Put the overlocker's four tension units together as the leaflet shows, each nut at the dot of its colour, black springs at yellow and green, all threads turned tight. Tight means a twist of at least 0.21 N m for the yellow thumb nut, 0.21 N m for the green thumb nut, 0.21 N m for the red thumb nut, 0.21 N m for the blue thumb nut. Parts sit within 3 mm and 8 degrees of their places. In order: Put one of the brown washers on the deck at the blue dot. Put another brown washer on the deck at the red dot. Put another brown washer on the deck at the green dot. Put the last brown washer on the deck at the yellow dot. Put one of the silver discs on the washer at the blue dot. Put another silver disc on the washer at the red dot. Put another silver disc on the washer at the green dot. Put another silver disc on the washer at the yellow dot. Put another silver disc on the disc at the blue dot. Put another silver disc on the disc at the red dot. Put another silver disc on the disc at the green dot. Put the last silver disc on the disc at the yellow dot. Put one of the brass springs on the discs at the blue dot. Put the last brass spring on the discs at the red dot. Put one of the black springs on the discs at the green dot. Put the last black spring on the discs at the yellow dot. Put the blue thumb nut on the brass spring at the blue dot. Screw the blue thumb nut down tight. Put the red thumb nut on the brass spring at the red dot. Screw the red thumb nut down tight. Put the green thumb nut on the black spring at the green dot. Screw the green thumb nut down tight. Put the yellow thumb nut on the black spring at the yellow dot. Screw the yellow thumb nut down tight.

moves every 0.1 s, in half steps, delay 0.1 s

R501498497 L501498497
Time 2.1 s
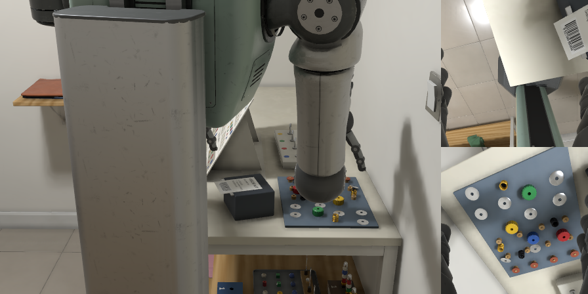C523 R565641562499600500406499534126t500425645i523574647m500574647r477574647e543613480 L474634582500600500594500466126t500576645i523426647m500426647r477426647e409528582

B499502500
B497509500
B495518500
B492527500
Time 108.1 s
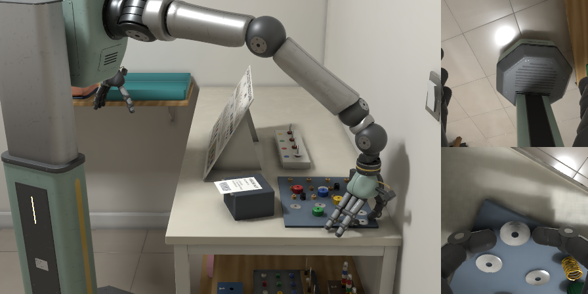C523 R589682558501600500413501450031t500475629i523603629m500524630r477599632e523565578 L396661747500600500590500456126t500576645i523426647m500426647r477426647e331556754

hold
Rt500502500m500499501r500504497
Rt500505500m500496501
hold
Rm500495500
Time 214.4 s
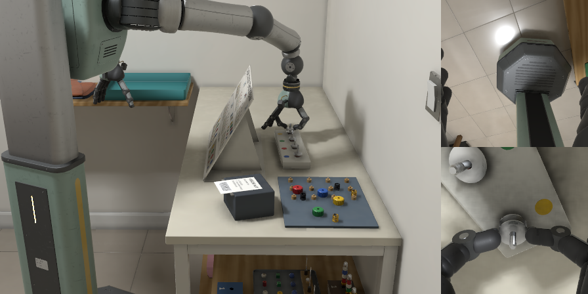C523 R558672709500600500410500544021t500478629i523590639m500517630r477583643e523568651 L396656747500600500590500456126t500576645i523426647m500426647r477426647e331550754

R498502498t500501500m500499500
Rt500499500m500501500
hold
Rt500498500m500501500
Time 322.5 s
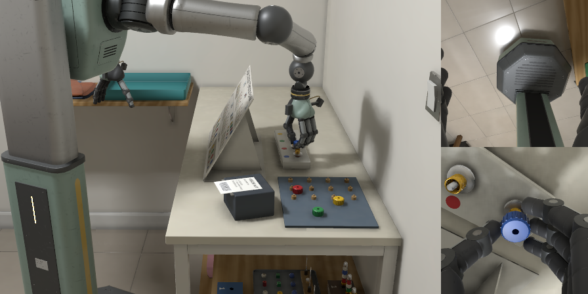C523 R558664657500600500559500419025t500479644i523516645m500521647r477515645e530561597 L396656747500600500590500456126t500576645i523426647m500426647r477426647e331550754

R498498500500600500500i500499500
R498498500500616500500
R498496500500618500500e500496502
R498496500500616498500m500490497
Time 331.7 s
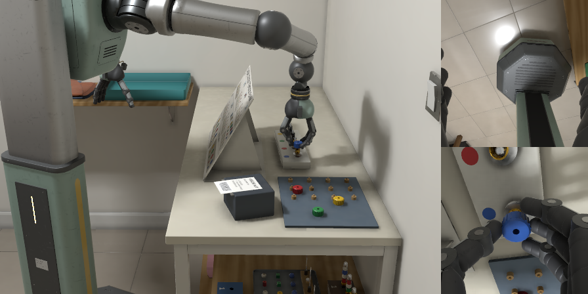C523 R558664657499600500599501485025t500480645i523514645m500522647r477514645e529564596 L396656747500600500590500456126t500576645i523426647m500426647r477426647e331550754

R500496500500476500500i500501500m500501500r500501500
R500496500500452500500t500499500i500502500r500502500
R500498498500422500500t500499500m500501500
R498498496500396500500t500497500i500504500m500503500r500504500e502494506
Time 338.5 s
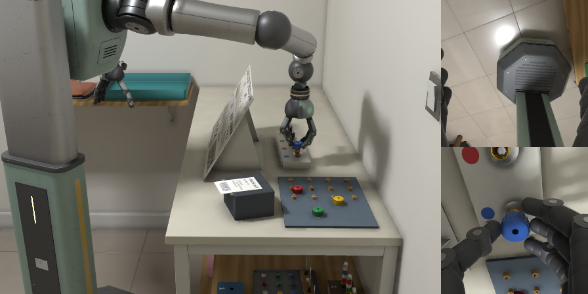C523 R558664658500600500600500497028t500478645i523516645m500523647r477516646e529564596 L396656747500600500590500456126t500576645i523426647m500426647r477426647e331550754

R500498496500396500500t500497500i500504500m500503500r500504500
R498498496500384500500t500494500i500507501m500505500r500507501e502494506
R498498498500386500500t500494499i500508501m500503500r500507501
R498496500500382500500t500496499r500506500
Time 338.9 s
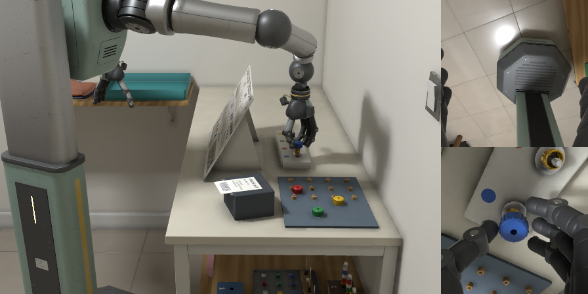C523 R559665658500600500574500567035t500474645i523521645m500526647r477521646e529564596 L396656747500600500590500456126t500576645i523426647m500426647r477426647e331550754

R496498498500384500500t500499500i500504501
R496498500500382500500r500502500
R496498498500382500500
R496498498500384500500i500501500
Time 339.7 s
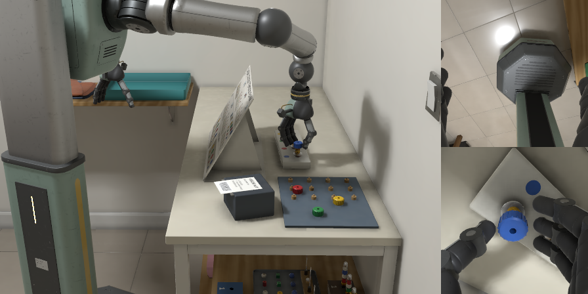C523 R558665658500600500421500562037t500472645i523526647m500527647r477526646e529563596 L396656747500600500590500456126t500576645i523426647m500426647r477426647e331550754

R498496498500382500500e502494506
R498496498500384498500
R498496500500382498500
R496498498500384500500
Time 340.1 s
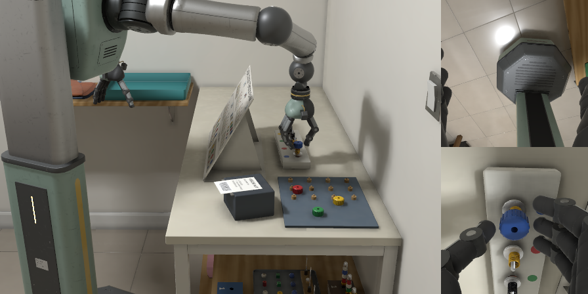C523 R558664657500600500402500479037t500472645i523526647m500527647r477526646e529562596 L396656747500600500590500456126t500576645i523426647m500426647r477426647e331550754

R498498500500382500500
R498498498500382500500
R498498498500382500500
R498498498500384500500
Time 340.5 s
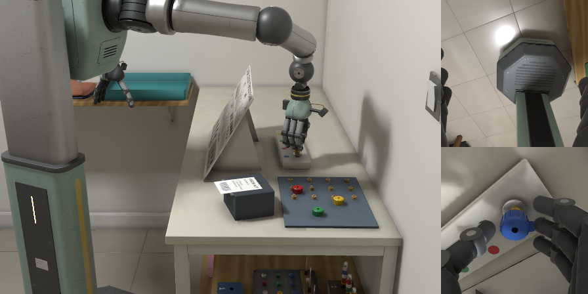C523 R558665657500600500453500412037t500472645i523526647m500527647r477526646e529562596 L396656747500600500590500456126t500576645i523426647m500426647r477426647e331550754

R498498500500382500500t500502500i500498500m500498499r500499500
R496498500500384500500t500503499i500499500
R496498500502384500500t500506499i500497500m500496499r500498500e502494506
R498498498502384500500t500501500i500500501m500500501r500501500
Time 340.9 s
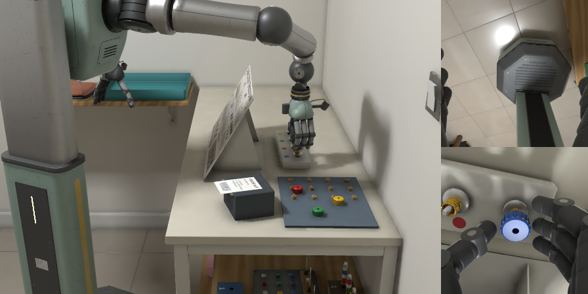C523 R558665657500600500538500408034t500473645i523525646m500525646r477526646e530562597 L396656747500600500590500456126t500576645i523426647m500426647r477426647e331550754

R498496498500392500500t500503500i500498500m500499500r500499500
R498498498500432500500t500500501
R498498500500472500500t500504501i500495500m500495500r500496501
Rt500504500i500495500r500496500
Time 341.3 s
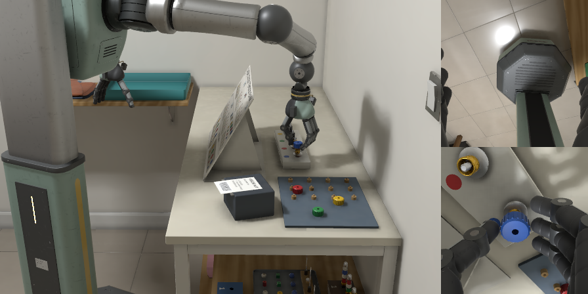C523 R559665657500600500586500448031t500476645i523523647m500524646r477525646e530561597 L396656747500600500590500456126t500576645i523426647m500426647r477426647e331550754

Rt500505500i500495500m500495500r500495500
Rt500501500i500499500m500499500r500498500
Rt500504498i500499499m500498499
Rt500507497i500498499m500496498r500498499
Rt500510497i500497499m500494498r500497499
Rt500509497
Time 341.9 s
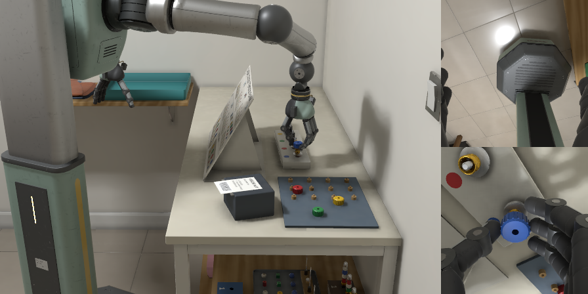C523 R558665657499600500586500449026t500479645i523518646m500522647r477520646e530561597 L396656747500600500590500456126t500576645i523426647m500426647r477426647e331550754

hold
R498498496i500498500m500493499
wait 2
R498498498500548500500m500493498
R498498500500596500500
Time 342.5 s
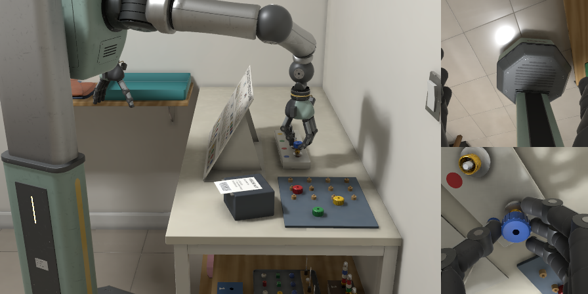C523 R558665657500600500586500449025t500479645i523515646m500522647r477518646e530561597 L396656747500600500590500456126t500576645i523426647m500426647r477426647e331550754

R498498500500616500500r500498500
R498498498500616498500
R498498498500618498500t500508498m500492498
R498498498500618500500
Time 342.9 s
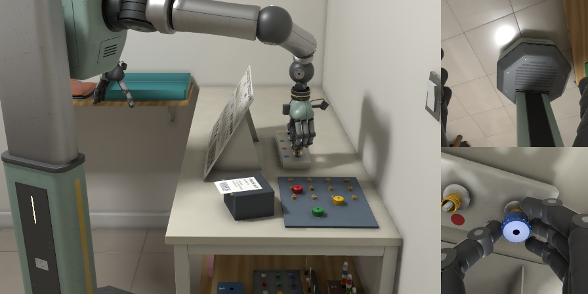C523 R559665658500600500525500403025t500480644i523515646m500522647r477517646e530562597 L396656747500600500590500456126t500576645i523426647m500426647r477426647e331550754

R498498498500620500500
R496498498500618500500
R496498498500620500500e502496506
R496498498500618500500
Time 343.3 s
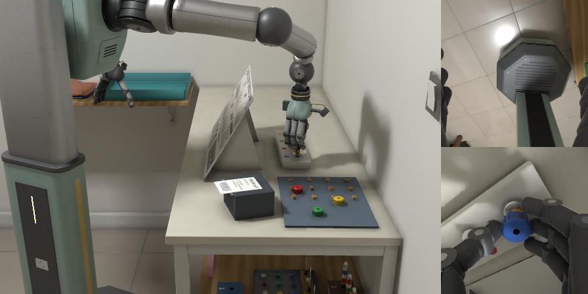C523 R559665657500600500441500419025t500480645i523515646m500522647r477516646e529562597 L396656747500600500590500456126t500576645i523426647m500426647r477426647e331550754

R496498498500616500500
R496498498500616500500
R496498498500620500500
R496498498500616500500
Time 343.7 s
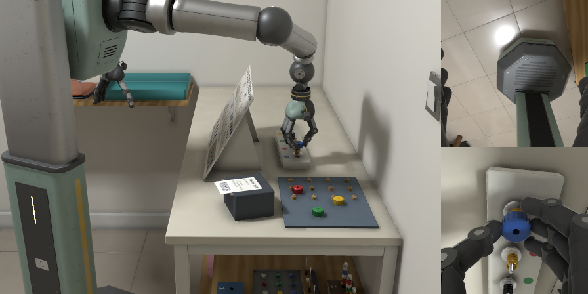C523 R559665657500600500400500495025t500480645i523515646m500522647r477516646e530562597 L396656747500600500590500456126t500576645i523426647m500426647r477426647e331550754

R496498500500616500500
R496498500500618498500
R496498500500620498500
R496496500502616500500
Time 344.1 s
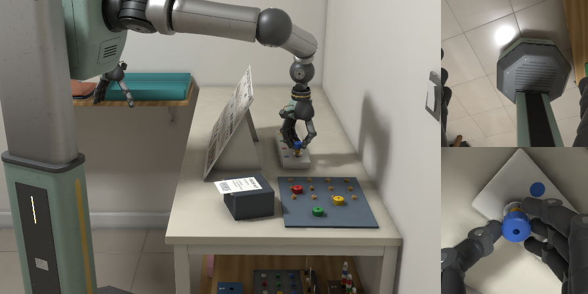C523 R559665657500600499425500566025t500480645i523515646m500522647r477516646e529563596 L396656747500600500590500456126t500576645i523426647m500426647r477426647e331550754

R496498500502618500500
R496498500500620500500
R496496502500618500500
R498496502500618500500
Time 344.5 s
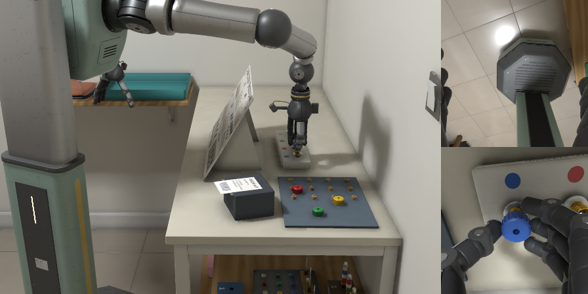C523 R558665657500600500513500599025t500480645i523515646m500522647r477516646e529563596 L396656747500600500590500456126t500576645i523426647m500426647r477426647e331550754

R498498500500618500500e502500508
R498496502500616498500
R498496502500618498500
R498498500502614500500
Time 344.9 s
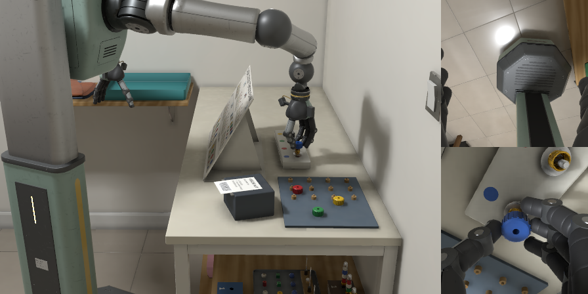C523 R558665657500600500585501553025t500480645i523515646m500522647r477516646e529563596 L396656747500600500590500456126t500576645i523426647m500426647r477426647e331550754

R498498500502592500500
R498496500500564500500t500506498m500494498
R498496500500532500500t500502500m500498500
R500498498500502498500t500499500m500501500
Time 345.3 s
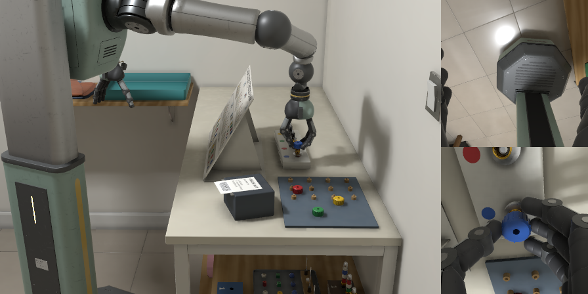C523 R558665657499600500599501488025t500480645i523515646m500522647r477516646e529564596 L396656747500600500590500456126t500576645i523426647m500426647r477426647e331550754

R500498498500476498500i500501500r500501500
R500498498500452500500t500499500i500502500m500501500r500502500
R500498498500422500500m500501500
R500498498500398500500t500498499i500504500m500503500r500504500
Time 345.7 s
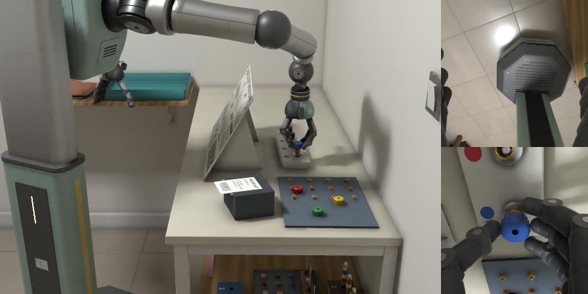C523 R558665658500600500600500503028t500477646i523516646m500523647r477517646e529564596 L396656747500600500590500456126t500576645i523426647m500426647r477426647e331550754

R498498498500386500500t500494499i500509500m500506499r500508500
R496498498500384500500t500494499i500509501m500504500
R498498498500382498500m500502500r500506501
R498498500500384498500t500498500m500499500e502492506
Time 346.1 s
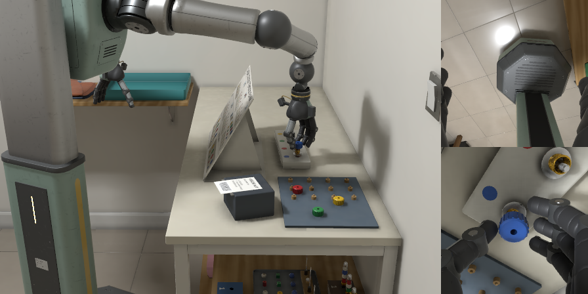C523 R558665657499600500575500567035t500474645i523521646m500527647r477522646e529564596 L396656747500600500590500456126t500576645i523426647m500426647r477426647e331550754

R496498500500384500500t500501500
R496496500500384500500t500501500i500501500
R496498498500382500500
R498496498500382500500
